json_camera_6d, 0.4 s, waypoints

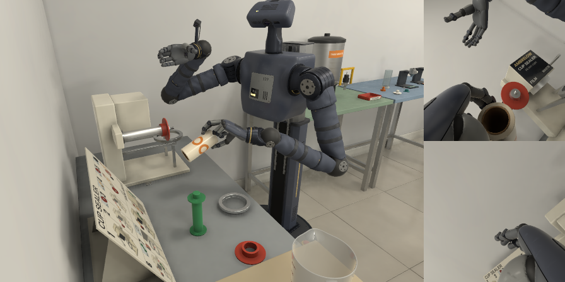R -118 -310 999, 12 40 -91, -99 9 -10, 96, tips 15 -12 123, 21 106 124, 4 106 125, -13 107 122, -28 104 102. L -8 -8 1067, -85 49 20, 52 83 18, 50, tips 17 -15 125, 23 -79 125, 6 -79 125, -10 -43 56, -22 -42 51. Base. Camera 634, -2 -92 -40
{"right": {"position": [-0.118, -0.310, 0.999], "rotation": [-0.042, -0.913, -0.406, -0.991, 0.089, -0.096], "gripper": 0.096, "thumb": [0.015, -0.012, 0.123], "index": [0.021, 0.106, 0.124], "middle": [0.004, 0.106, 0.125], "ring": [-0.013, 0.107, 0.122], "little": [-0.028, 0.104, 0.102]}, "left": {"position": [-0.008, -0.008, 1.067], "rotation": [0.072, -0.258, 0.963, 0.523, 0.832, 0.184], "gripper": 0.050, "thumb": [0.017, -0.015, 0.125], "index": [0.023, -0.079, 0.125], "middle": [0.006, -0.079, 0.125], "ring": [-0.010, -0.043, 0.056], "little": [-0.022, -0.042, 0.051]}, "base": [0.000, 0.000, 0.000]}

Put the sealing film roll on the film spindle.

{"right": {"position": [-0.118, -0.310, 0.999], "rotation": [-0.042, -0.913, -0.406, -0.991, 0.089, -0.097], "gripper": 0.096, "thumb": [0.015, -0.012, 0.123], "index": [0.021, 0.106, 0.124], "middle": [0.004, 0.106, 0.125], "ring": [-0.013, 0.107, 0.122], "little": [-0.028, 0.104, 0.102]}, "left": {"position": [-0.023, -0.045, 1.116], "rotation": [0.161, 0.017, 0.987, 0.419, 0.904, -0.084], "gripper": 0.035, "thumb": [0.018, -0.059, 0.109], "index": [0.021, -0.056, 0.120], "middle": [0.006, -0.058, 0.119], "ring": [-0.010, -0.043, 0.055], "little": [-0.021, -0.041, 0.052]}, "base": [0.000, 0.000, 0.000]}
